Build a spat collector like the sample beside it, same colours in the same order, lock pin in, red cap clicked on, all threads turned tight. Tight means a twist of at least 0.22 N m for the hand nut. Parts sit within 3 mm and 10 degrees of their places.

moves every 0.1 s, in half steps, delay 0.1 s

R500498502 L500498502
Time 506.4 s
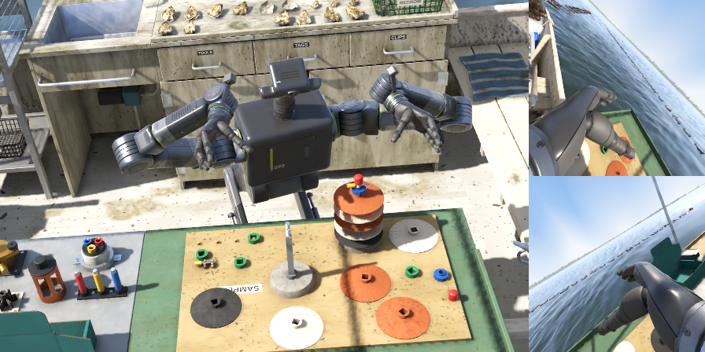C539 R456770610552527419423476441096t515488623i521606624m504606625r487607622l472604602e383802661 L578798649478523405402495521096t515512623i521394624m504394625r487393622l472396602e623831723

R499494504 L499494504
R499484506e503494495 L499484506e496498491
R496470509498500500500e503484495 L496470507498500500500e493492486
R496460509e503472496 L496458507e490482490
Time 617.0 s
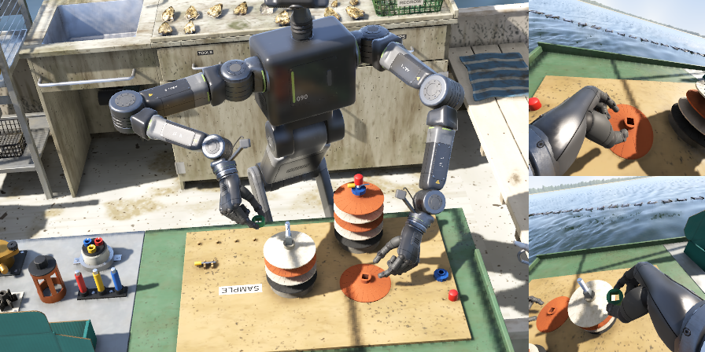C539 R471823609563574477466500406017t515523624i515567626m507544566r490541559l479541553e382783683 L549863597425565492489500599024t515480624i515426625m507457575r490459566l479461560e601784682

R574458470t501506499i501494499e548504416
R568484469e547502426
R550500474e535500449
R528506487
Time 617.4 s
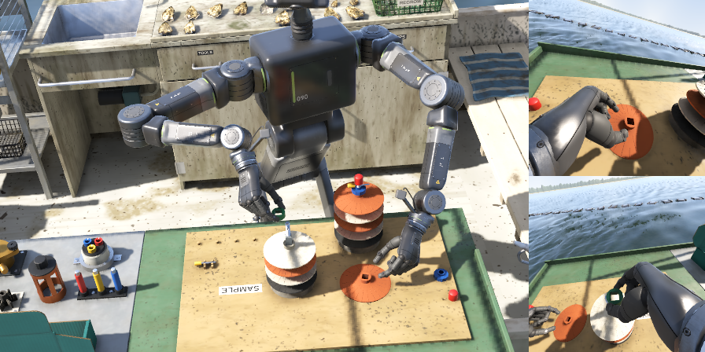C539 R485814602563574477466500406017t516524624i515567626m507544566r490541559l479541553e391784667 L549863597425565492489500599024t515480624i515426625m507457575r490459566l479461560e601784682

R512504498
hold
hold
hold
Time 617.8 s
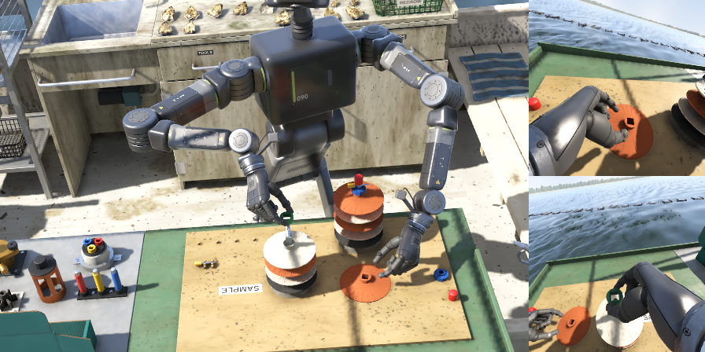C539 R488815600563574477465500406017t516523624i515567626m507544566r490541559l479541553e394784664 L549863597425565492489500599024t515480624i515426625m507457575r490459566l479461560e601784682

hold
hold
R500496502
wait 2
R503500504500504500500 L488506500500496500500e502516502
R503506504500508498500 L473516499500492500500e509540506
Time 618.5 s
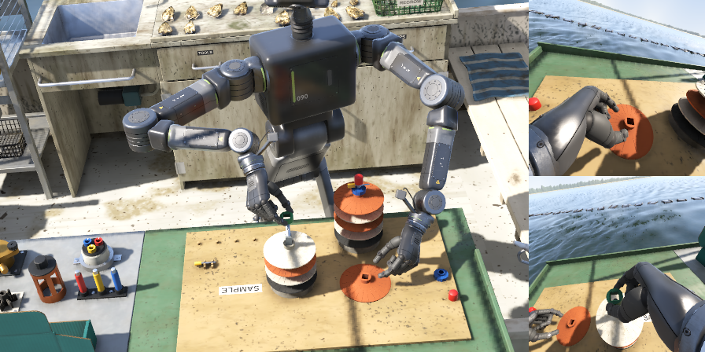C539 R488815600563574477465500406017t516523624i515567626m507544566r490541559l479541553e394784664 L549863597425565492489500599024t515480624i515426625m507457575r490459566l479461560e601784682

R503512504 L463524499500488500500e512558510
R503518504500502500500 L467522496500488500500e508560511
R503528504 L473524499
R501538504 L484520499
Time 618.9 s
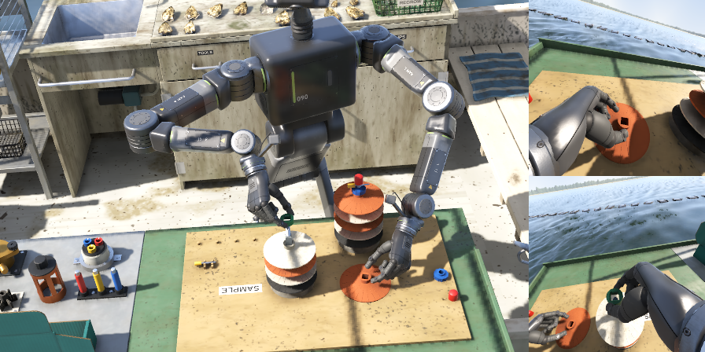C539 R489817600562574475462500407017t516523624i515567626m507544566r490541559l479541553e394785663 L543867595426565487482500598024t515480624i515426625m507457575r490459566l479461560e603793684

R500544502 L492510499
R500544502
R503536504
R501528504
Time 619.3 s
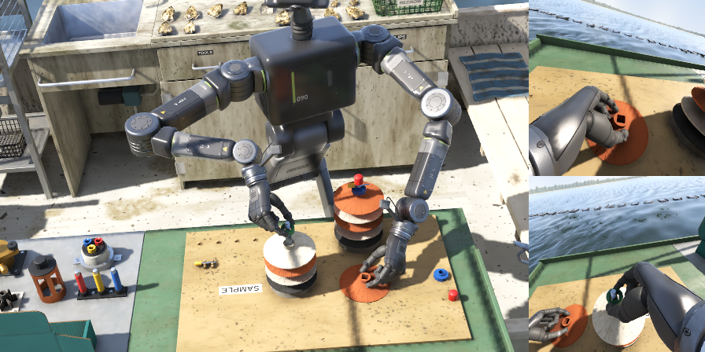C539 R489826600562574475462500407017t516523624i515567626m507544566r490541559l479541553e394788663 L540870595426566486482500598024t515480624i515426625m507457575r490459566l479461560e601797684

R500526502
R500528502
R503528504
R503522504
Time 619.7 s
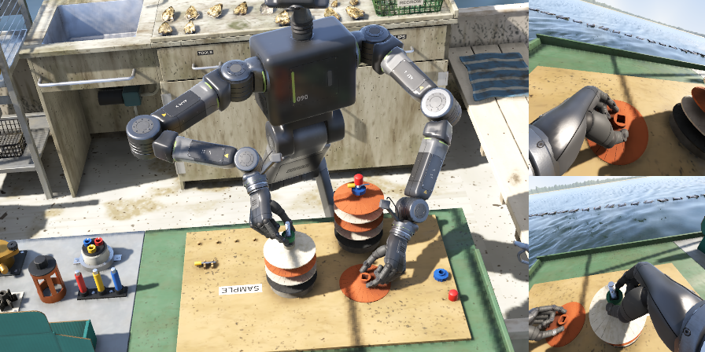C539 R489832600562574475462500407017t516524624i515567626m507544566r490541559l479541553e395790663 L540870595426565486482500598024t515480624i515426625m507457575r490459566l479461560e601797684

R503512504 Lt499500500
hold
Li500499500
hold
hold
